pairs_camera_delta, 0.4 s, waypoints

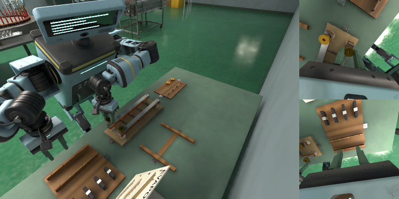R -320 181 554, 2 76 65, -62 52 -59, 42. L -199 97 785, 2 76 65, -92 -25 32, 28. Base. Camera 674, -2 -76 -65

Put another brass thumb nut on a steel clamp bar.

L: position x=+2 y=+5 z=+9 grip=-4 | base forward=+0 left=+0 turn_left=+0.0
